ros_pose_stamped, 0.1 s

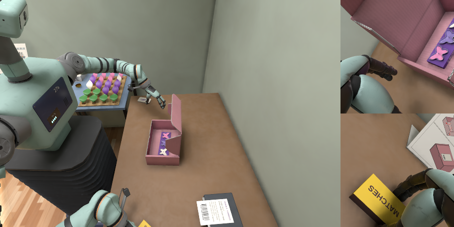R 425 -356 12, 0 0 -100, 81 -59 0, 50, tips 13 9 104, 18 71 105, 3 73 105. L 440 227 137, 0 -1 -100, -94 34 0, 81, tips 13 11 103, 18 -89 104, 4 -90 105. Base. Camera 553 -474 725, -3 73 -68, 100 3 -1
right_pose: {position: {x: 0.4253, y: -0.3563, z: 0.0119}, orientation: {x: 0.892, y: 0.452, z: 0.000, w: 0.001}}
right_gripper: {position: 0.0501}
right_thumb: {thumb_x: 0.0128, thumb_y: 0.0091, thumb_z: 0.1044}
right_index: {index_x: 0.0175, index_y: 0.0712, index_z: 0.1054}
right_middle: {middle_x: 0.0032, middle_y: 0.0725, middle_z: 0.1050}
left_pose: {position: {x: 0.4400, y: 0.2267, z: 0.1371}, orientation: {x: 0.574, y: -0.819, z: 0.001, w: 0.004}}
left_gripper: {position: 0.0806}
left_thumb: {thumb_x: 0.0128, thumb_y: 0.0109, thumb_z: 0.1030}
left_index: {index_x: 0.0177, index_y: -0.0892, index_z: 0.1042}
left_middle: {middle_x: 0.0037, middle_y: -0.0895, middle_z: 0.1052}
base: {forward: 0.0000, left: 0.0000, turn_left: 0.000}

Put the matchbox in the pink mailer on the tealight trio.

right_pose: {position: {x: 0.4251, y: -0.3565, z: 0.0113}, orientation: {x: 0.892, y: 0.452, z: 0.000, w: 0.000}}
right_gripper: {position: 0.0382}
right_thumb: {thumb_x: 0.0129, thumb_y: 0.0139, thumb_z: 0.1044}
right_index: {index_x: 0.0176, index_y: 0.0661, index_z: 0.1054}
right_middle: {middle_x: 0.0032, middle_y: 0.0639, middle_z: 0.1050}
left_pose: {position: {x: 0.4400, y: 0.2264, z: 0.1372}, orientation: {x: 0.574, y: -0.819, z: 0.001, w: 0.004}}
left_gripper: {position: 0.0803}
left_thumb: {thumb_x: 0.0129, thumb_y: 0.0103, thumb_z: 0.1034}
left_index: {index_x: 0.0177, index_y: -0.0894, index_z: 0.1044}
left_middle: {middle_x: 0.0037, middle_y: -0.0896, middle_z: 0.1052}
